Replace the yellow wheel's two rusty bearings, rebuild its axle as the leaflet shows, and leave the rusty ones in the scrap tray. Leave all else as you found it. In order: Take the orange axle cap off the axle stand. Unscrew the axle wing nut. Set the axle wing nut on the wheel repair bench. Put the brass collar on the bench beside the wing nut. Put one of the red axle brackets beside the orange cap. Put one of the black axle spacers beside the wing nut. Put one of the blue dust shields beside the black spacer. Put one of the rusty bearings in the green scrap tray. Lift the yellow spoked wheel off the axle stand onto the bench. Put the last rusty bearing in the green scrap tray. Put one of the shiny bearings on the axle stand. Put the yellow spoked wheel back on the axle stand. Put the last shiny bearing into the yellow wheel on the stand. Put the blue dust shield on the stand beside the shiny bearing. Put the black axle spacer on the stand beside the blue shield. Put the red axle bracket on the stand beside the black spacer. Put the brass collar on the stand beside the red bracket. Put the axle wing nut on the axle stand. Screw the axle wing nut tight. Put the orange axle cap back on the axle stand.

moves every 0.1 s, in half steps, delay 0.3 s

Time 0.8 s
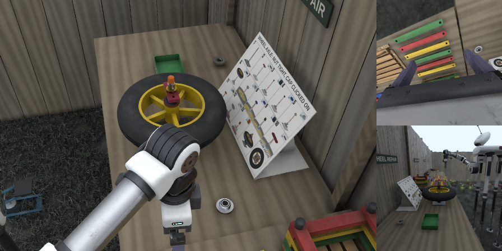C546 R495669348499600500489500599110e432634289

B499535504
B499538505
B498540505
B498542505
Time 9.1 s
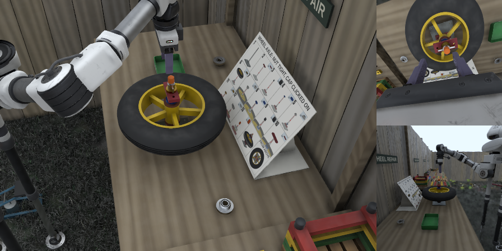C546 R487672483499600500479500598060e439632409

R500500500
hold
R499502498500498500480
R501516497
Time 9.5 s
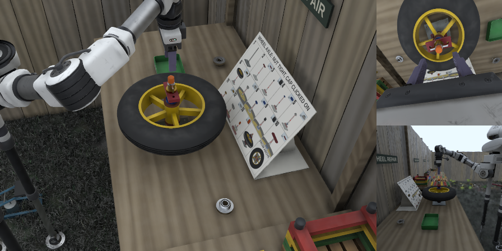C546 R488674487500600500479500598060e441632412

R501534497500498500500
R502560499500496500500
R502574499
R502564499
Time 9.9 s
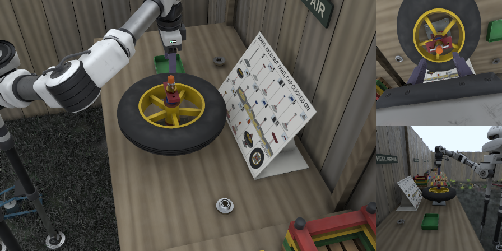C546 R488678487500600500478500598056e441634411

R500542500
R498520501
R500508500
hold
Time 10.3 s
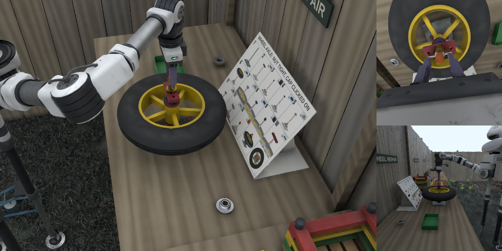C546 R489690487500600500477500597040e443639409

R500500500500500500460
hold
hold
hold
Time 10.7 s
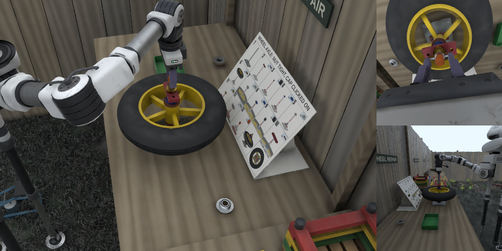C546 R489691487500600500477500597040e443640409

hold
hold
hold
hold
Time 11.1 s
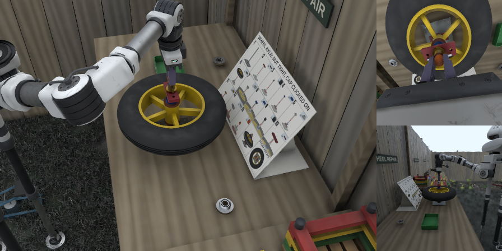C546 R488691487500600500476500597019e443640409

R501494497
R501488497
R501482497
R501474497
R499474498
R495474504
R475478522
R450486540e507498510
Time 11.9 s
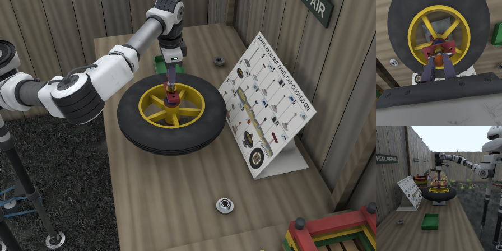C546 R488688487500600500477500597019e443638409

R429502556e517514514
R419520565
R417534568
R416542566
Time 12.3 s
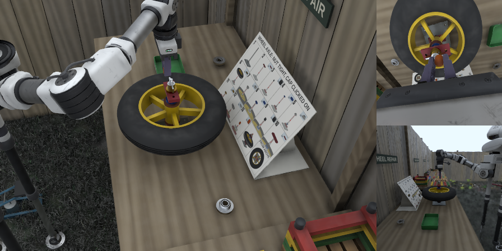C546 R481684492500600500476500597019e444638412

R419550565e532526536
R426558560e539542542
R431570557e538542544
R436578553e530528548
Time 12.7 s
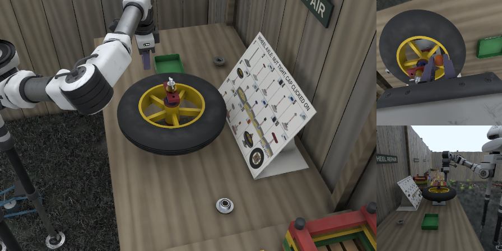C546 R466690505500600499477501597019e447638417

R443586548
R448592541
R457598535
R467602528
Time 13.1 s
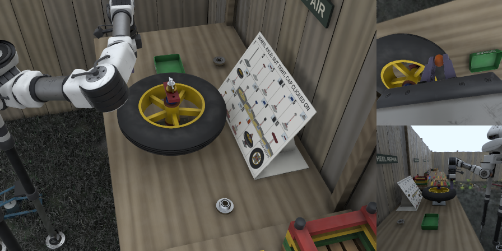C546 R451704516500600499477501597019e455646426

R475606522
R482608515
R488604508
R495594504
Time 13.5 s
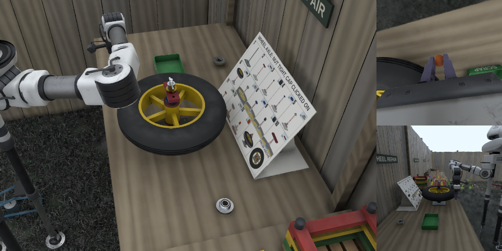C546 R442725524500600499476500597019e460653437

R499568503
R500544500499500498521
R500520500
hold
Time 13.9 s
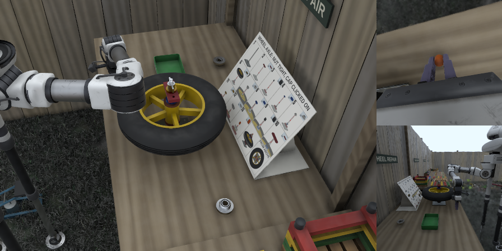C546 R439748526499600500476500597019e463666443

hold
hold
hold
hold
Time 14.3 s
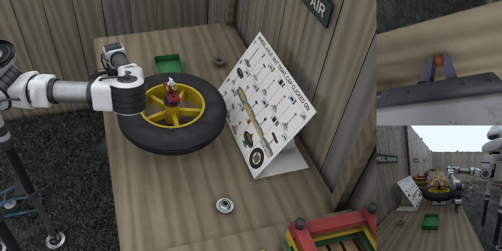C546 R439752526500600499476501597034e464667444

hold
R500484500
R500462500
R502428499
R505402498
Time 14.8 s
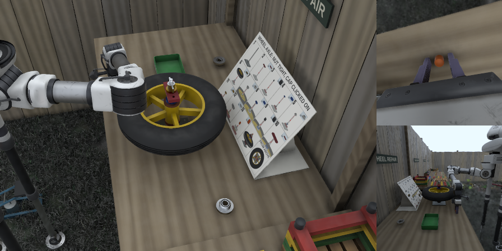C546 R439752526500600500476500597040e464667444

R511388495
R516386493501500502536
R527388486
R536390482
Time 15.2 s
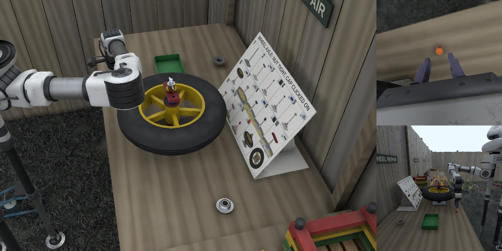C546 R440733526501600500476500597040e462656440

R547396477
R557402475
R569412469
R576420464
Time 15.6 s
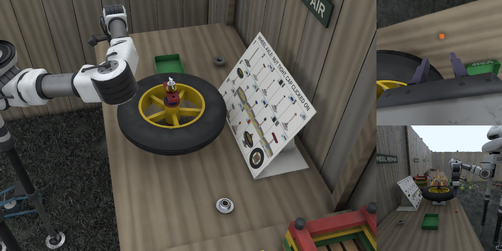C546 R446713523500600500477500597056e458648434

R583430460
R590440457
R596454455
R598466456
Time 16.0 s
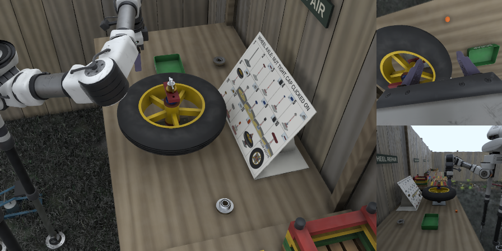C546 R463693515500600500477500597076e453642426

R595482457
R583500460
R555532475
R524556489
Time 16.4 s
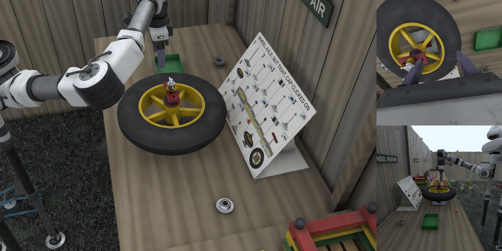C546 R481685507500600500477500597076e452642423

R506556499
R500542500
R500522500
hold
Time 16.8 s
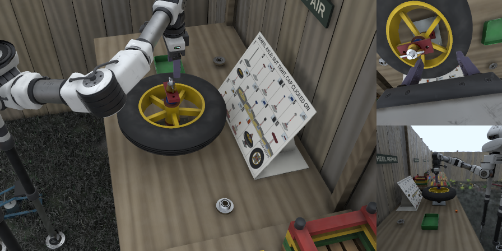C546 R490693503500600500476500597076e453646422

hold
hold
R489500505
R475500509
R468500506
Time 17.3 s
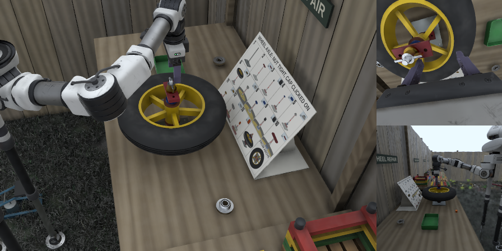C546 R490697503500600500476500597076e453649421

R464500499
R456500485
R453500469501500502500
R474498452
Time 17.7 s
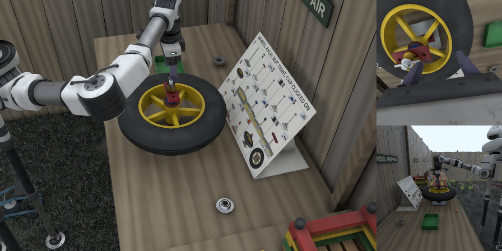C546 R487697504501600500476500597077e453648420

R501500443
R530500449
R551500466
R558500498
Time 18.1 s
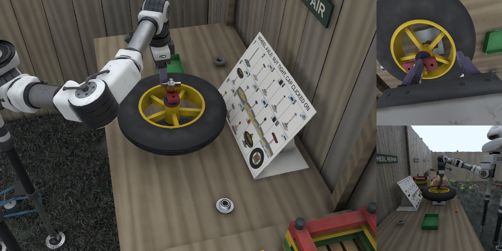C546 R479697498501600500475500597076e449648413

R554500526
R533500549
R508498558
R478498554
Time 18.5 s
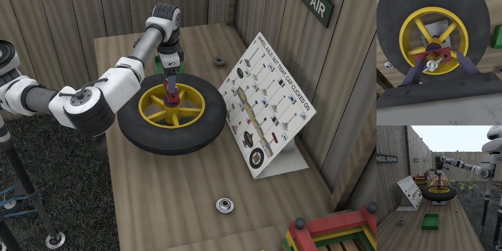C546 R489696492500600500476499597076e450650413

R455498540
R441500511
R442498482
R461498456
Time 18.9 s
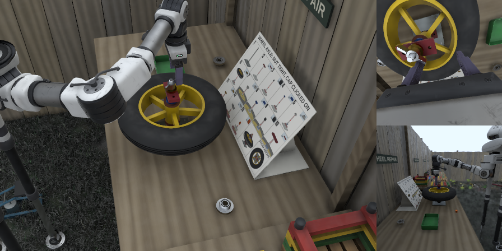C546 R491696502500600500476500597077e453649420

R484500441
R516500442
R539500454
R557500481
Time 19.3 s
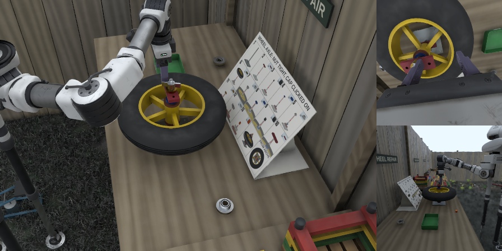C546 R480696500501600500476500597076e450648415

R560500510
R546500539
R523500556
R491500559
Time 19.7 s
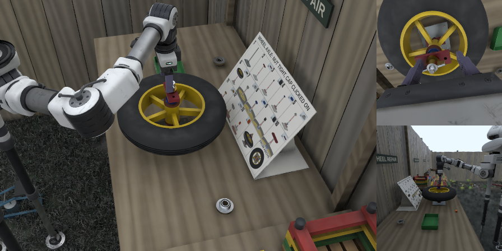C546 R488696491500600501476499597076e449650412

R466498551
R446498526
R442498498
R451500469
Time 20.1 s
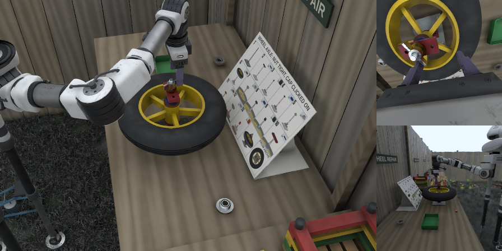C546 R492696500500600500476500597077e453649419

R468500449
R500500441
R528500446
R551500466
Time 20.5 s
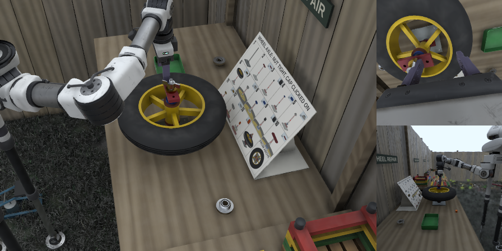C546 R481696501501600500476500597076e451648416

R560500493
R553500525
R537500547
R507500558
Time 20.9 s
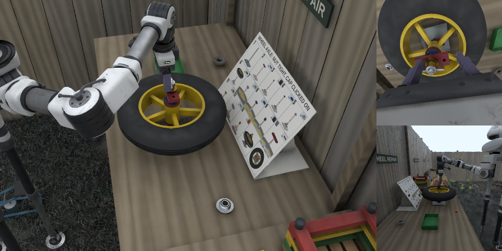C546 R486696491500600501476499597076e448650411

R480500557
R455498540
R441498516
R444498483
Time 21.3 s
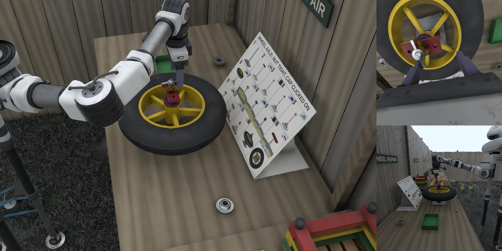C546 R492696500500600500476500597077e453650420

R457498458
R485500443
R513500441
R539500454
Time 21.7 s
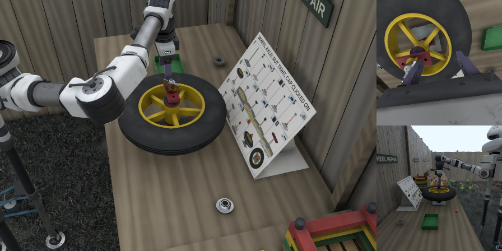C546 R481695501501600500476500597076e450649415

R551500473
R539500489
hold
hold
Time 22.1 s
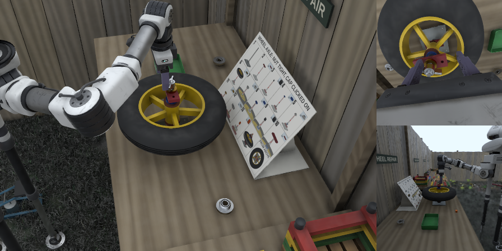C546 R484695491500600501476499597076e447650410

R500500500
R503500503
R520500520
R533500540
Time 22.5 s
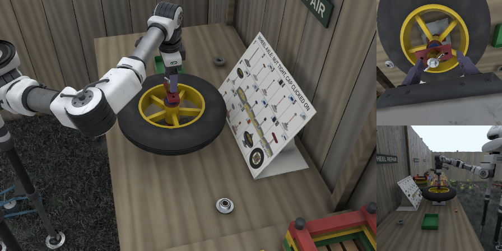C546 R488695491500600500476500597076e448651410

R521500556
R496500559
R467500548
R448500530
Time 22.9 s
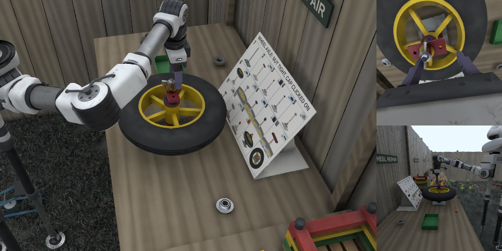C546 R492695496500600500476500597076e451650415

R443498499e486488480
R448498473
R469498455
R490500449
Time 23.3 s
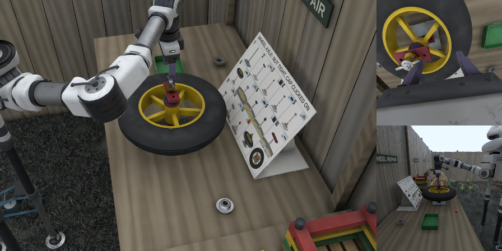C546 R485695504500600500476500597076e453649421

R509500456
R518500468
R521500479
R519502489
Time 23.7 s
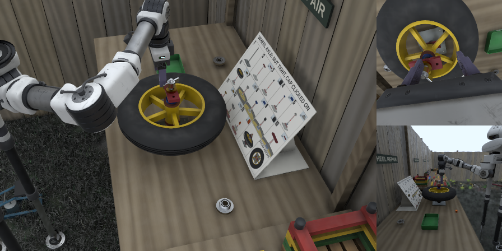C546 R480695494500600500476500597076e447649410

R511500495
R504500498
hold
hold
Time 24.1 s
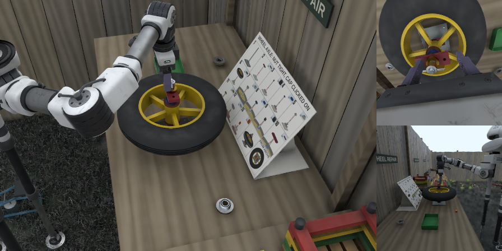C546 R484695491500600500476500597076e447650409

R502500490
R505502482
R510502478
R515502480
R519502489
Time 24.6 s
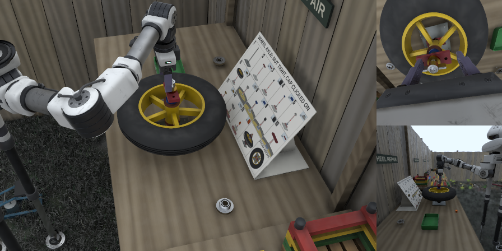C546 R484695490500600500476500597076e447650409

R521502497
R514500502
hold
hold
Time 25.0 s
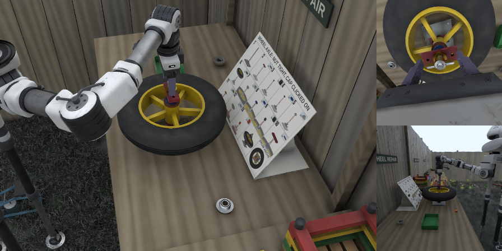C546 R488695487500600500476500597076e446651408

R500500500499502498460
R500500500500502500460
R500500500500500500460
hold
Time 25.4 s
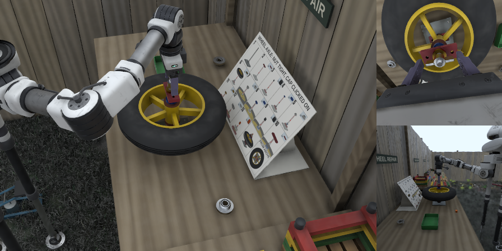C546 R488695487500600500476500597076e446650408

hold
R500500500500500500460
R499500498500500500490
R499500498500500500490
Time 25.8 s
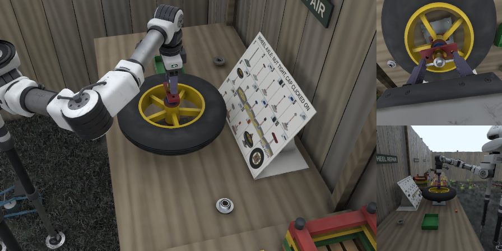C546 R488695487500600500476500597060e446650408

R500500500500500500490
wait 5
R499488498
R499474498
R500452500
R497440503
R482452528
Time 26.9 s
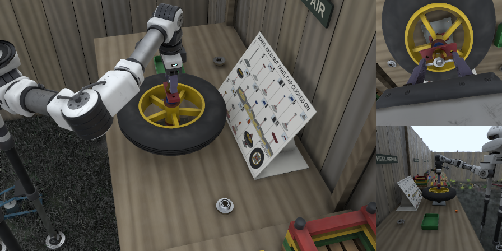C546 R488693487500600500476500597059e446649408

R464476556
R450502579
R444518591
R442532594
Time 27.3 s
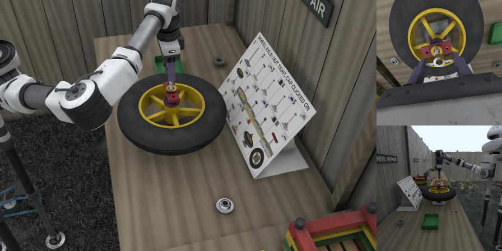C546 R486684491501600500476500597059e446645410

R443540592
R445550588
R447556583
R449566578
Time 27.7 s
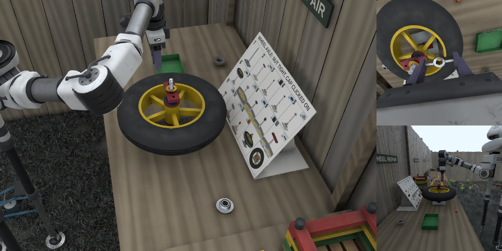C546 R474689509501600500476500597059e452643421

R454576573
R460584566
R465590558
R469598549
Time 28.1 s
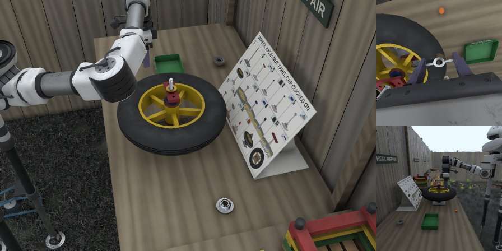C546 R462704528501600500476500597059e459648438

R474602540500500500500
R481606531
R486608522
R492604512
